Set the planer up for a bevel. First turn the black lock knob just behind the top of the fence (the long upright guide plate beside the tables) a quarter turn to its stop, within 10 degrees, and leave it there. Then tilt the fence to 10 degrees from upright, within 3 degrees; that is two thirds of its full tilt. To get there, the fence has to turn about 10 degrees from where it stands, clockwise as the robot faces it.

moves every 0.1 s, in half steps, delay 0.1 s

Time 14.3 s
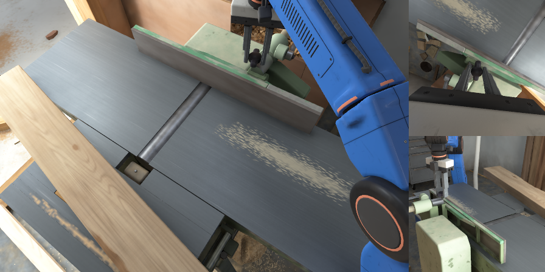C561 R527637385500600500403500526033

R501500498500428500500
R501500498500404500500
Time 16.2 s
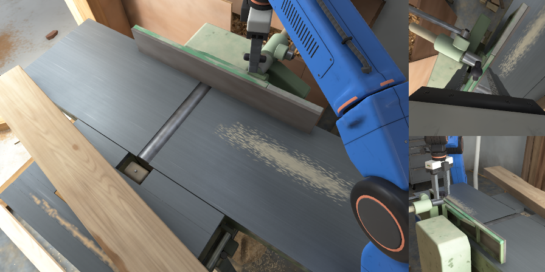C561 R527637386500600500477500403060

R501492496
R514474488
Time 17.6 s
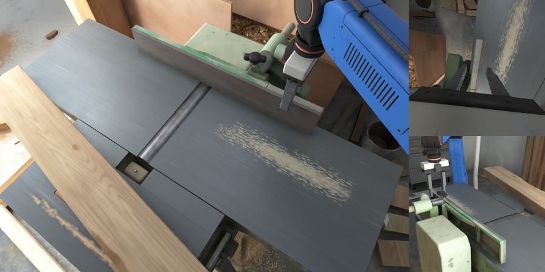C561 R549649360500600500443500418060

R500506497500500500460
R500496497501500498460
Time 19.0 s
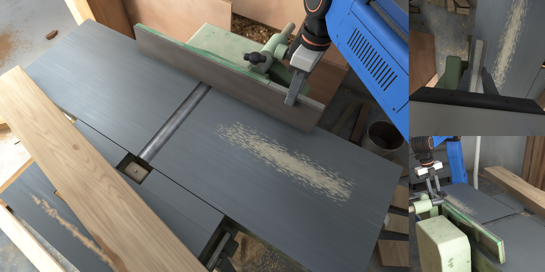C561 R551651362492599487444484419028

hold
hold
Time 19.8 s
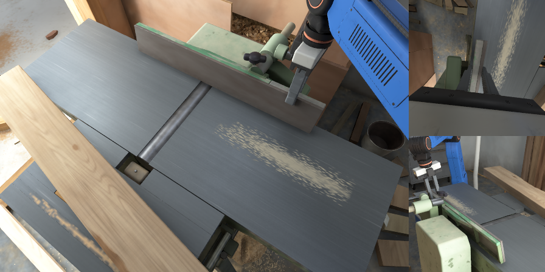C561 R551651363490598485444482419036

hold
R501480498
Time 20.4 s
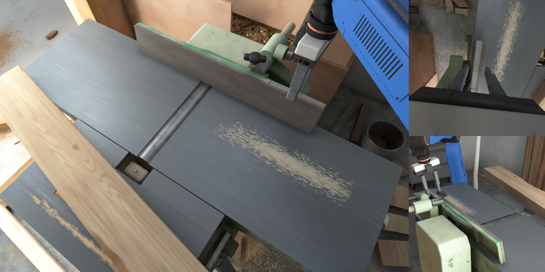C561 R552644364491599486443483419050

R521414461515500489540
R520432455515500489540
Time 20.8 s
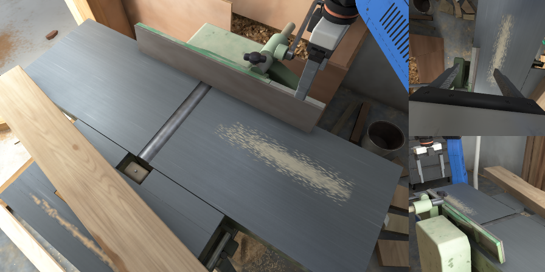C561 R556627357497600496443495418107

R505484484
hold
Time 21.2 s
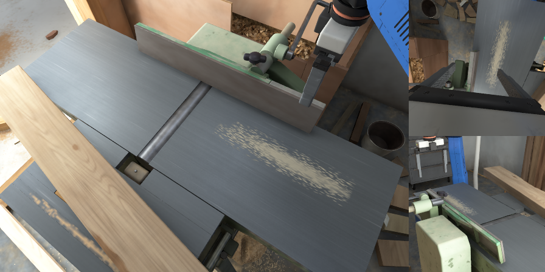C561 R558624353500600499442500418128

hold
hold
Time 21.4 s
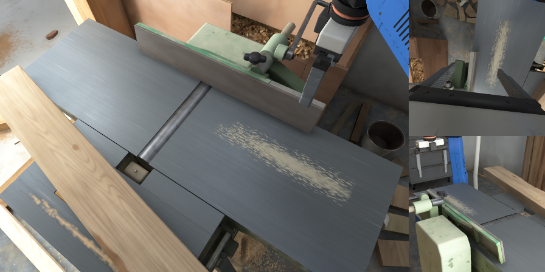C561 R558624353500600499442500418128

hold
hold
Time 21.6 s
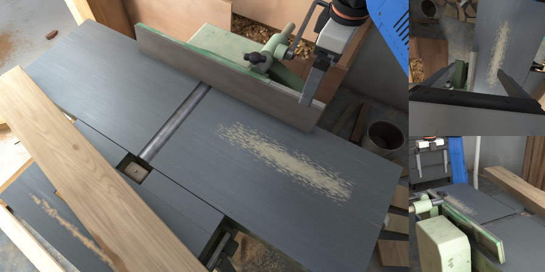C561 R558624353500600499442500418128

hold
hold
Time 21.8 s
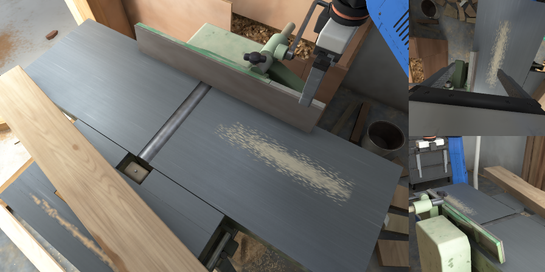C561 R558624353500600499442500418128

hold
hold
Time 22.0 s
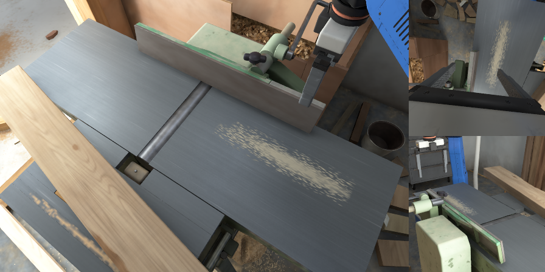C561 R558624353500600499442500418128

done
